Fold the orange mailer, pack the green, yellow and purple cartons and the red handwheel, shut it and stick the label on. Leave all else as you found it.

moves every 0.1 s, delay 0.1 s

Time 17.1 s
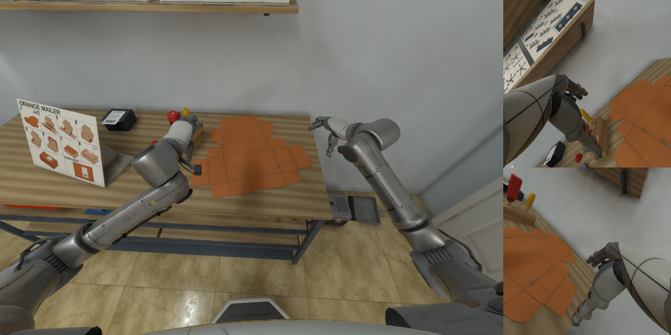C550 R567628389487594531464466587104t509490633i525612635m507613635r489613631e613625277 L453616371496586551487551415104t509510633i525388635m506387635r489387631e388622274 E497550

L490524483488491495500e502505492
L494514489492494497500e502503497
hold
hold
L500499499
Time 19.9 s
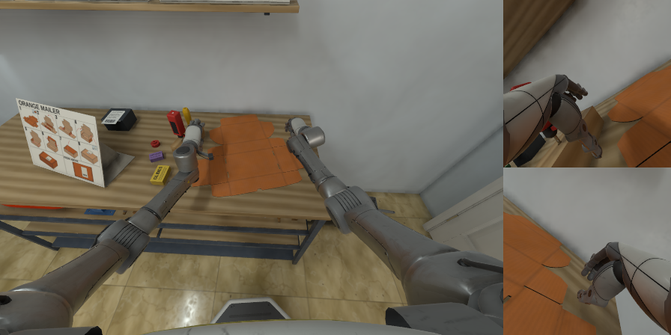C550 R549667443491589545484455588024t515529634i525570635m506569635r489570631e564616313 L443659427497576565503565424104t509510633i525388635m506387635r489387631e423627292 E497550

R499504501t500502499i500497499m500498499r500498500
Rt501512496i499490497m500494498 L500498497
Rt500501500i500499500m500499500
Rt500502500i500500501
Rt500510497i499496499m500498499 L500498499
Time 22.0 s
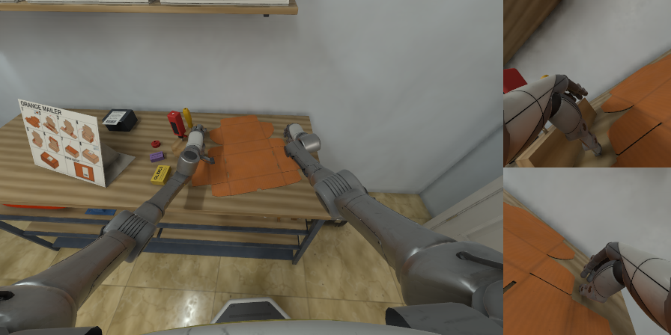C550 R549673445491589545484454587013t517538633i525567636m506566635r489568631e559610319 L443665430498577563503563423104t509508634i525388635m506387635r489387631e424625297 E497550

R499502498t499494502 L501505495t499504499
R500501494t499493502 L502504491t499505499
R502500489 L503502487
R503500484t498492502 L504500483503500503500t499508497
R504500477t498491502 L504498479503500501500t498512496
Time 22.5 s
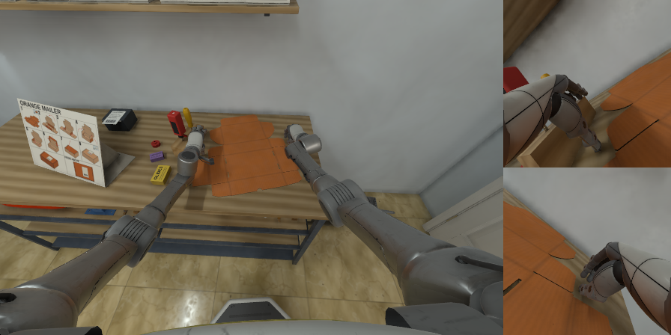C550 R550673440492589545484454587013t516538634i525567636m506566635r489568631e563618311 L444666426498578563501563422097t510500636i525388635m506387635r489387631e425628292 E497550

R505500470500501500500 L504498476502502500500t498516495
R506500464t498490502 L503498474502503500500t498517494
R505501459 L503498472502504499500t498518494
R506502454500501500500 L503499469501504499500t498517494
R507503449t499492501 L504501467500505500500t498516494
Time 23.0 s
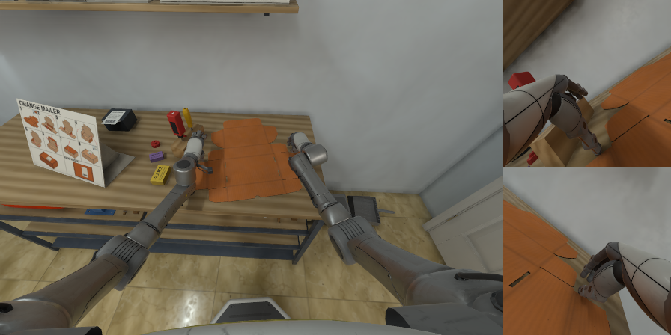C550 R552672421492589545486454588016t516535635i525567636m506566635r489568631e570635290 L446665414502577564497564423104t509508634i525388635m506387635r489387631e418634280 E497550

R507503445500501500500 L505501465500506500500
R507503444500501500500e519520448 L506502465501506500500
R506503443500501500500e520516448 L506502465501506500500t498513495
R506503444499501500500e514513449 L507503465501506500500
R506503447499501500500e507511450 L506503467500506499500
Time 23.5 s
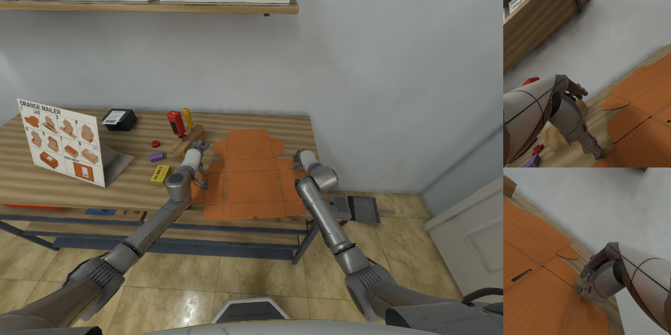C550 R555672396493588546487453588016t516535634i525567636m506566635r489568631e577644268 L449665398508577564490564424104t509512632i525388635m506387635r489387631e408636270 E497550

R505503450500501500500e504508453 L506503469500505499500t499511496
R504503456500501500500 L505503473501505499500
R504503462499501500500 L505503476501504499500
R503503470t498491501 L504503481500503500500t499510496
R502502479 L503503487500502500500
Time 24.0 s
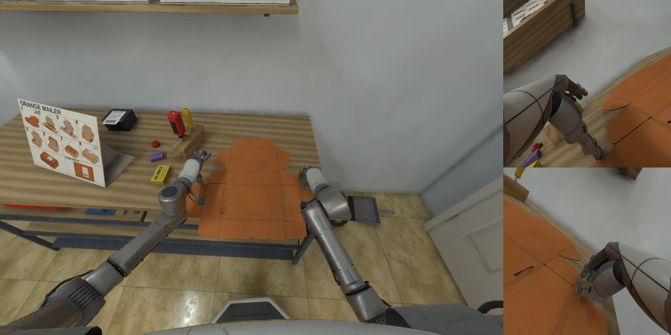C550 R558673373494589546489454588015t516535634i525567636m506566635r489568631e579648245 L451665385513577563484564425104t509511633i525388635m506387635r489387631e401636259 E497550

R502502488 L502503493
L502503496t499509496
R501497499t497486502i500504500m500504501r500504500 L502498498
R501489502t497481501i500507499m500507500r500507500 L502489501
R498478499t497482501i500506500r500506500 L503478498t499506498
